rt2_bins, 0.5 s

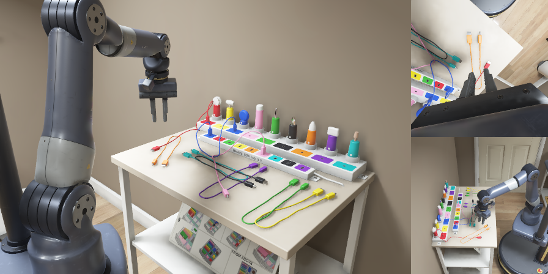R 339 378 133, 2 10 -99, -98 20 0, 22. Base. Camera 151 -653 481, 29 88 -37, 95 -31 0

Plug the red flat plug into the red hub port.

0 123 144 121 147 125 201 205 128 128 128
